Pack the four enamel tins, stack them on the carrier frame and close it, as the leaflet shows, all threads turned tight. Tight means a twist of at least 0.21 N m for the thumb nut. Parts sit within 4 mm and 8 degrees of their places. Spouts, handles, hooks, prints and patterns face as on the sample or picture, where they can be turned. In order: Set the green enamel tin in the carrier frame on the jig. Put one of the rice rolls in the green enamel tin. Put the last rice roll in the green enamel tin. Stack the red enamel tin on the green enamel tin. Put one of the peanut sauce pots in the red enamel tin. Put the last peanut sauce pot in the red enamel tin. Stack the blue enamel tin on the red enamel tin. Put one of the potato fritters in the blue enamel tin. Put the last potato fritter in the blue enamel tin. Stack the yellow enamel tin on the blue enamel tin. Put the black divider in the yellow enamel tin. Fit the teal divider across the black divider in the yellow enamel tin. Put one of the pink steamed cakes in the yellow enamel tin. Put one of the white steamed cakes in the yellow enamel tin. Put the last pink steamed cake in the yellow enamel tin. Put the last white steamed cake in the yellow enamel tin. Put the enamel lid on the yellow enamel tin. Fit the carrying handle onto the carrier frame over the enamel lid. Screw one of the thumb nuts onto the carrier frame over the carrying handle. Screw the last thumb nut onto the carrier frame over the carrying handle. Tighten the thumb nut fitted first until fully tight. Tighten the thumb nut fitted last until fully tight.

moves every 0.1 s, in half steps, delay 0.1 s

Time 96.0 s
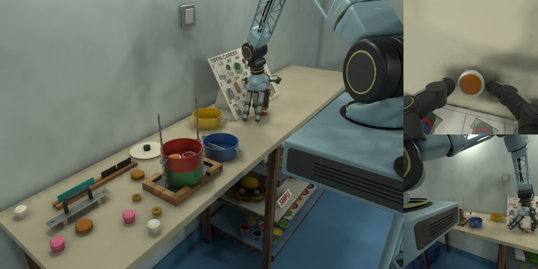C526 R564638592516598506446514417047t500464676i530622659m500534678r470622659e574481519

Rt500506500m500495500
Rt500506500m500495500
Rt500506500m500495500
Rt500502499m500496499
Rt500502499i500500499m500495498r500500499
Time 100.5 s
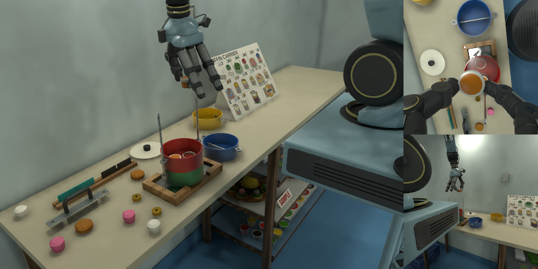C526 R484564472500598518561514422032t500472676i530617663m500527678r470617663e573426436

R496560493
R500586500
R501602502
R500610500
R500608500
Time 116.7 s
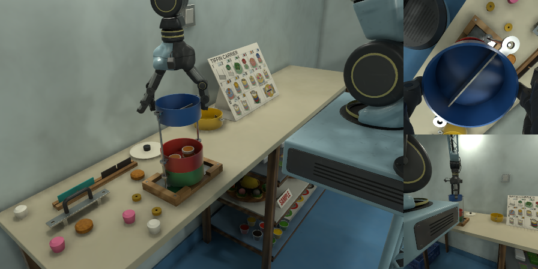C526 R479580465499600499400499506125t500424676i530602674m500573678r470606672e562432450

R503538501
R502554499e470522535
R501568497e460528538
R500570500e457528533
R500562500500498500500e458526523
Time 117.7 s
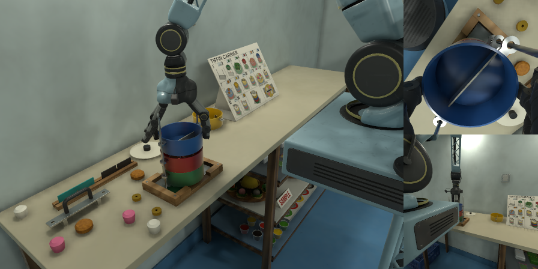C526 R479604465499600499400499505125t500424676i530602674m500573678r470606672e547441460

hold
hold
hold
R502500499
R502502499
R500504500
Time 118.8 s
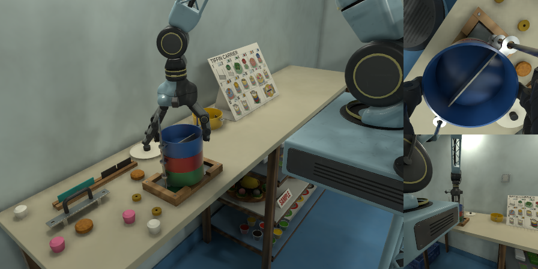C526 R479606465499600499400499505125t500424676i530602674m500573678r470606672e546442461

R500498500
hold
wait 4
R500500500t500509501i500505497m500486501
Rt500502501i500502499m500496501r500501500
Rt500499500i500501500m500501500
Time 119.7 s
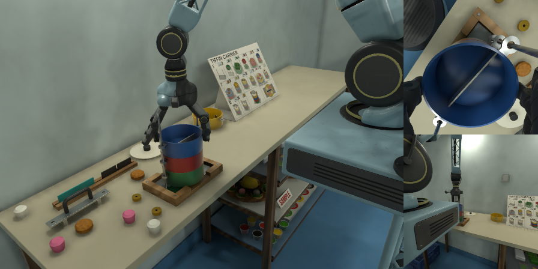C526 R479606465499600499400499505126t500424676i530602674m500573678r470606672e546442461

Ri500499500
Rt500499500
Ri500498501m500501500r500498501
Rt500497501i500501500m500504501r500502499
Rt500492501i500510494m500508501r500509494
Rt500487500i500514491m500510500r500514490
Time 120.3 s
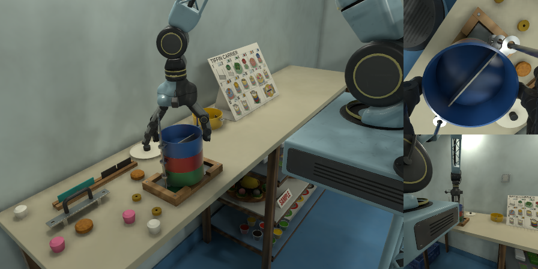C526 R479606465499600499400499505132t500421676i530601674m500576678r470606672e546442461

Ri500518487m500508500r500510493
Ri500513490m500508499r500508493
Ri500507495r500507494
R500496500t500502500i500507493m500498500r500507494
R500478500t500506500m500492500
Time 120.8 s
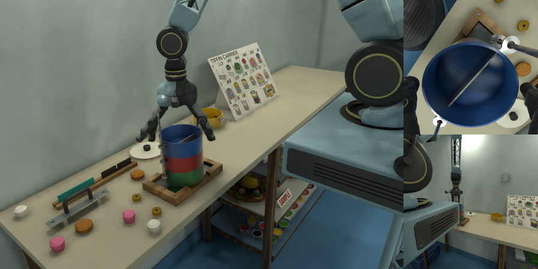C526 R479606465499600499400499505152t500408676i530619662m500590678r470618663e546442461

R498456501t500509500m500489500
R489438502498494501500t500510499m500489499
R475430506496488500500t500510499m500490499
R454426509494478501500t500509500i500501500m500489500
R436428513491472501500t500507500m500489500
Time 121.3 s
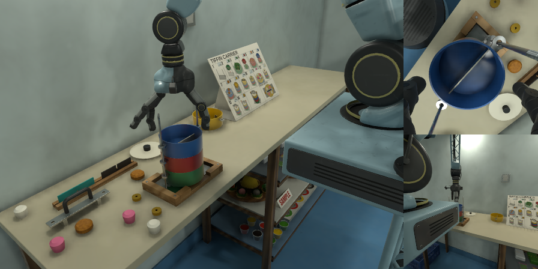C526 R477594465499600498400499501132t500419676i530624657m500575678r470625657e552438459

R422436515491468501500t500507500m500489501
R414450517491466501500t500507499m500489500
R416472516491468501500t500508499m500488500
R422496515493470500500t500508500m500489500
R431522514493472500500t500509500m500489500
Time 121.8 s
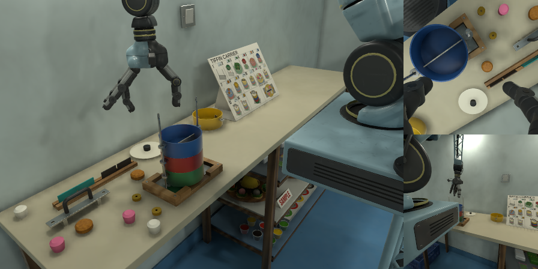C526 R458579468500600491404497474106t500430676i530625657m500559678r470625657e550443466

R441544510493472500500t500509500m500489500
R451568509493468500500t500509500m500488500
R459586506493466500500t500509500m500489500
R470598504492466498500t500510500m500495500e442584559
R480602505492468498500t500510500m500496500
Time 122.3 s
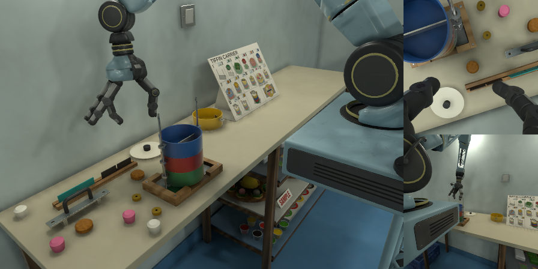C526 R443592471505599485414496448078t500441676i530625657m500543678r470625657e535459480

R490596503495472499500t500509500
R496584500496478500500t500510500
R499570498498486501500t500506500
R500558500500492500500t500503500i500499501m500493499r500499501
R500544500t500501500i500499500m500499500r500500499
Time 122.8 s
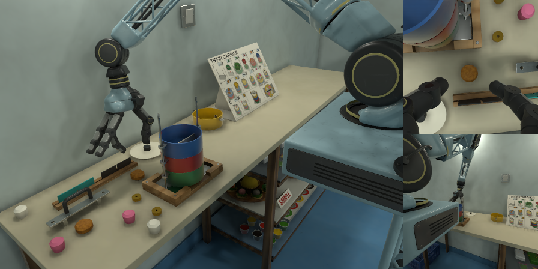C526 R440615471511598481428495431062t500454676i530625657m500539678r470625657e524477490

R500530500t500504500
R501516502t500503500m500499500r500500499
Rt500507499i500500499m500491498r500499500
Rt500502500i500505495m500501500r500504496
Rt500502500i500508493r500505496
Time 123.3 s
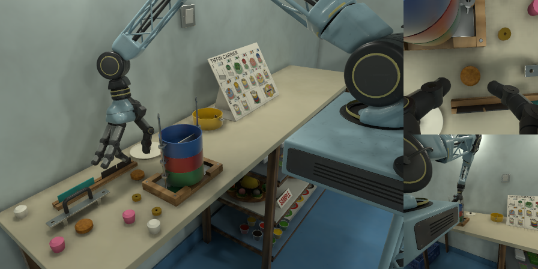C526 R440622472511598482429495430054t500458676i530619662m500535678r470619662e521481491

R500504500r500509492
R499520498i500505496
R498538497i500502498r500504496
R497554495
R498558497r500502498
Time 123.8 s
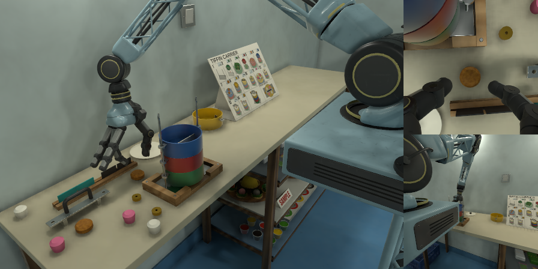C526 R440626471511598482429495430055t500459676i530624657m500537678r470624658e519484491

R499552498r500504496
R500544500
R500532500r500504496
R500524500
hold
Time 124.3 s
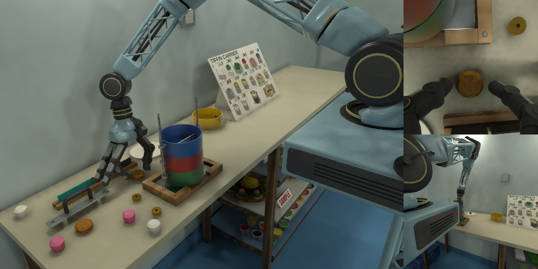C526 R439638471511598481429495430055t500459676i530625657m500537678r470622659e514492492

hold
R501504502t500502500m500498500r500502498
R503504501t500505500m500495500
hold
Rt500505500m500495500r500503497
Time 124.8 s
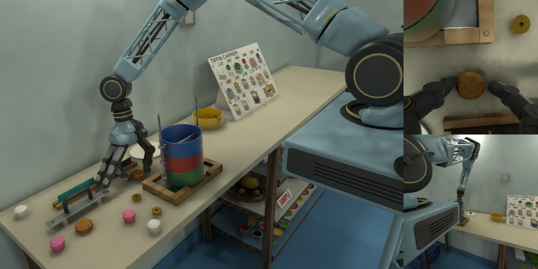C526 R439639471511598482429495430053t500460676i530625657m500537678r470622660e514492492

Rt500505500m500495500
Rt500505500m500495500
Rt500505500m500495500
Rt500505500m500499500
Rt500503499i500498502m500497499r500503497
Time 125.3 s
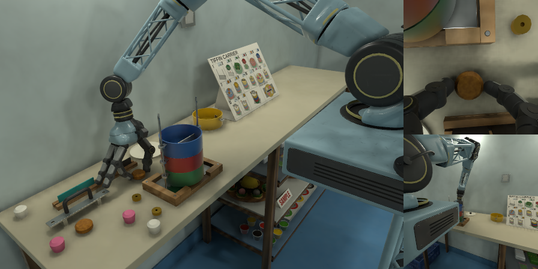C526 R439639471512598482429496430043t500463676i530625657m500529678r470621661e514492492

Ri500495505r500501499
R499502498t500503499i500494505m500495499r500499500
R499484498m500496499e513494511
R500460500i500497503r500500499e521480508
R501430502i500495503
R500408500498500501500
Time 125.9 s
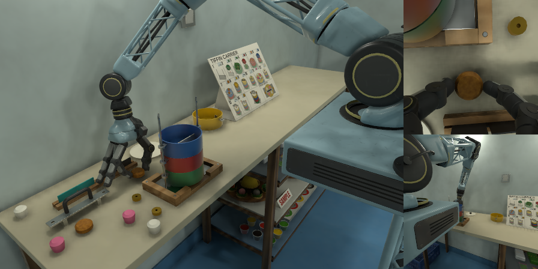C526 R439636471511598482429495430041t500464676i530619662m500528678r470614666e515490492

R500396500
R504392500i500498501r500505496
R514392496
R526394493
R540398489
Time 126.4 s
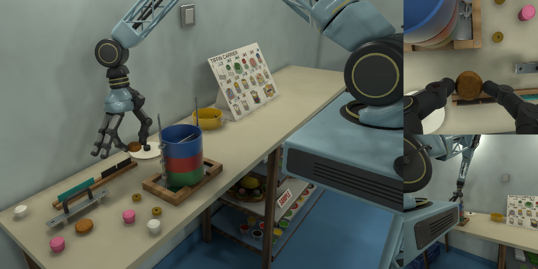C526 R440610471510598482429494430041t500464676i530613665m500528678r470614666e526474489

R551404488
R559410485
R570416483
R577426481e581436472
R583434478
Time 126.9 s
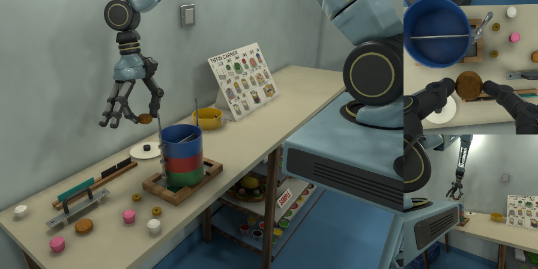C526 R454586467510598482429494430040t500464676i530613665m500528678r470614666e543455481

R585450479
R583464478
R576488479497500499500
R567508483
R552534489
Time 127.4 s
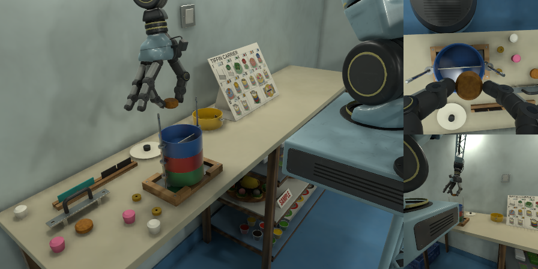C526 R475575462510598482429494430040t500464676i530613665m500528678r470614666e562441471

R537552492
R522568494
R510574497
R503570498
R500560500
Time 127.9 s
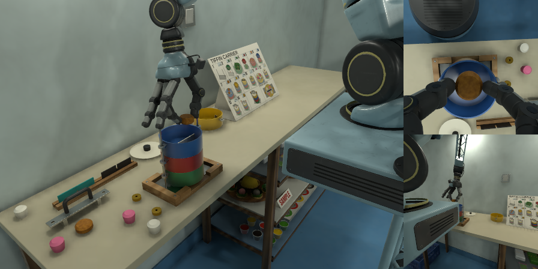C526 R484589459511598481429494430040t500464676i530613665m500528678r470614666e561443474

R500544500
R502532499
R500516500
hold
R500500500
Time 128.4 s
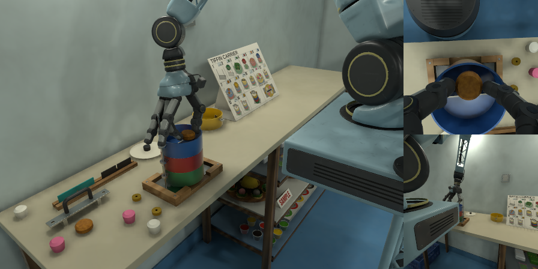C526 R484600459511598481429494430040t500464676i530613665m500528678r470614666e555448479

hold
R500502500
R499508498502498499500
R495514496
R495516496
R497514499
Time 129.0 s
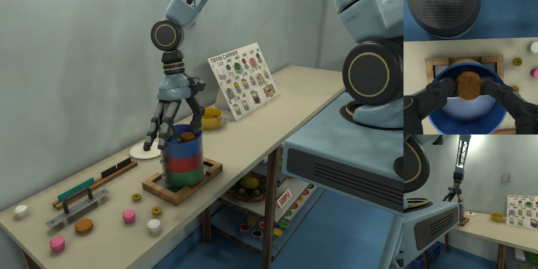C526 R483602459511598482430495429040t500464675i530613665m500528678r470614666e553449479

hold
R500502500
hold
hold
Rt500501500m500499500r500502499
Rt500501500m500499500r500501500
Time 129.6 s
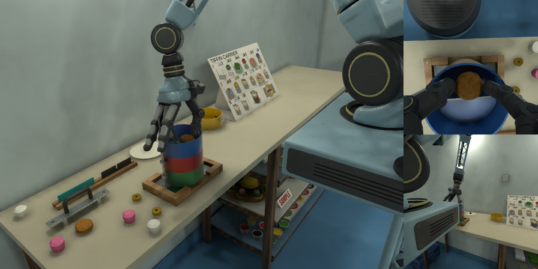C526 R483603459511598482430495429040t500464675i530613665m500528678r470614666e552450480

Rt500499500m500501500
Rm500501500
Rt500498500m500502500
Ri500501499m500502500r500502499
Ri500506496m500504500r500506495
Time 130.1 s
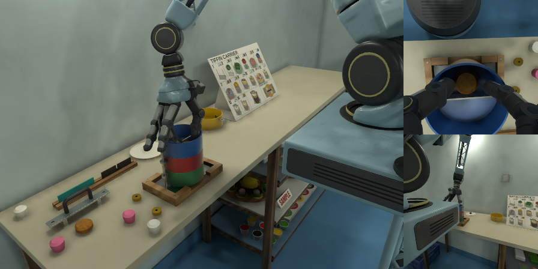C526 R483603459511598482430495429043t500463676i530613665m500529678r470614666e552450480

Rt500500501i500508495m500504500r500507494
Rt500501500i500509494r500508493
Ri500505496r500506495
R500498500i500503497
R500496500r500502498
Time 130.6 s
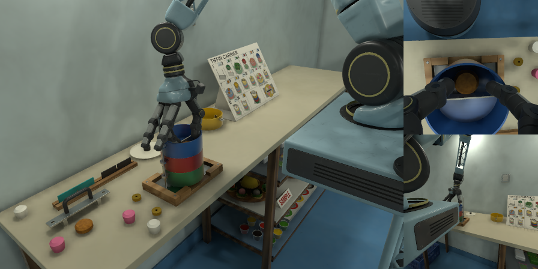C526 R483603459511598482430495429047t500463676i530622659m500534678r470623658e552450480

R500492500i500504496
R500490500
R500490500r500504496
Rr500503497
hold
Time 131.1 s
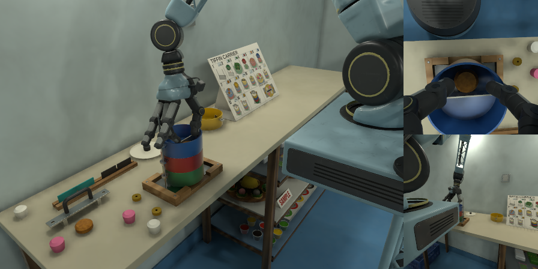C526 R483601459511598482430495429047t500464676i530621660m500534678r470621660e553449479

Rr500503497
Rr500503497
R500488500t500496500m500504500
R500470500r500503497
R502448499m500504500r500503497
R502434499r500503497e538470477
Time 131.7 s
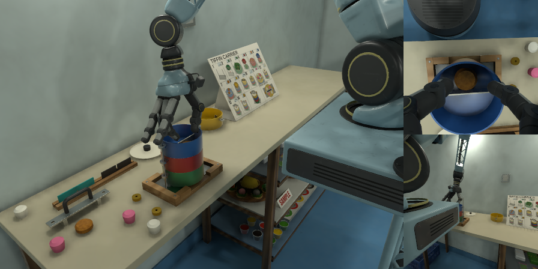C526 R483597459511598482430495429052t500461676i530621660m500537678r470619662e554447478

R499432498r500506494e537470475
R501440497e531474474
R499456482500502500500e522478470
R494470464504504502500e510480466
R482486440505504504500e494486464
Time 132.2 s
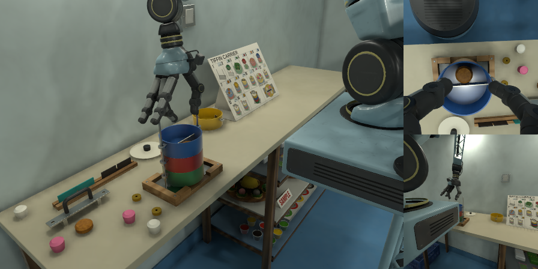C526 R483583456510598483429495430055t500460676i530621660m500538678r470619662e563440470

R467500426506506506500
R454514420506508506500
R444524424509510506500e445510479
R438532430510510508500e437516485
R437536435508510509500
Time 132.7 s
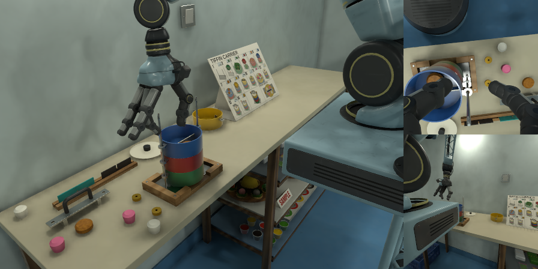C526 R472585438504599489425496434055t500460676i530621660m500538678r470619662e555439462

R436538441508508509500
R436540445511508510500
R435542451511510510500
R434544453511510510500
R432546457511510510500
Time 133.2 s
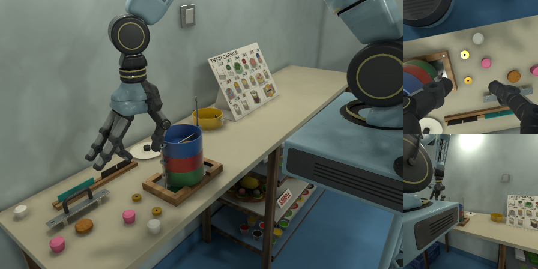C526 R456595424497600496420495441055t500460676i530621660m500538678r470619662e537444455

R430550458512510509500
R426552459512510509500
R422554463512510509500
R417556468512510509500
R419556474512510509500e429554445
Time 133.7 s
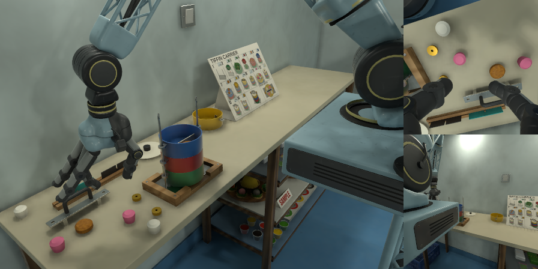C526 R437608413491599507415496448055t500460676i530621660m500538678r470619662e517454441

R426552482510508508500
R435544493509506506500
R444536501509504506500
R452530506506504506500
R466522509505504504500
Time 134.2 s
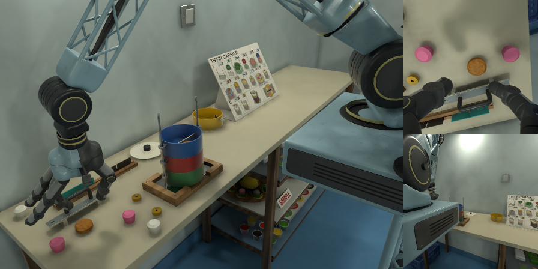C526 R419620410487598515412496453055t500460676i530621660m500538678r470619662e501467430

R478516514
R488506507
hold
hold
hold
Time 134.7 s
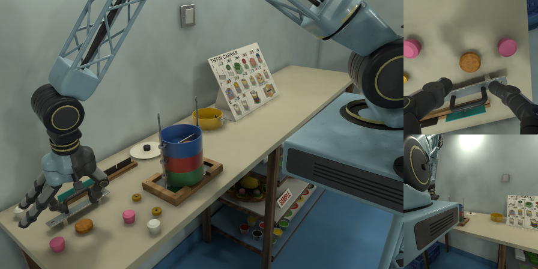C526 R415623411486598517411495454055t500460676i530621660m500538678r470619662e498471429

R499518498
R499536498
R501552497
R500554500499500503500
R502552499
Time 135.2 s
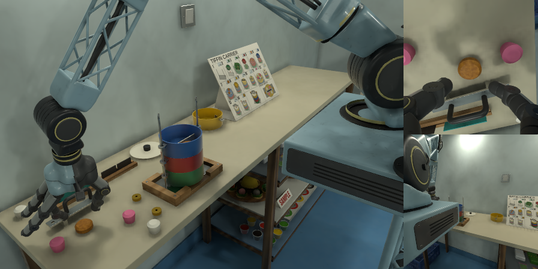C526 R415630411486598516411495454055t500460676i530621660m500538678r470619662e495475427

R500544500
R500532500
R501522502
R503510501
hold
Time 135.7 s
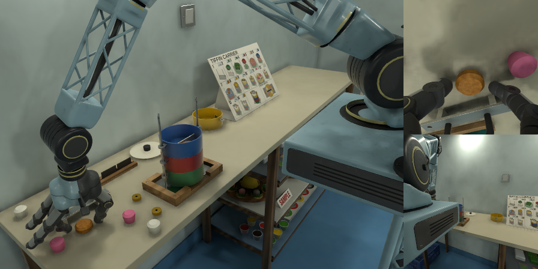C526 R415639411485598516411494454055t500460675i530621660m500538678r470619662e491481425

R500502500
R500502500
Rt500501500i500503497m500498500
Rt500504500m500495500
hold
R500504500t500504500m500495500
Rt500504500m500495500
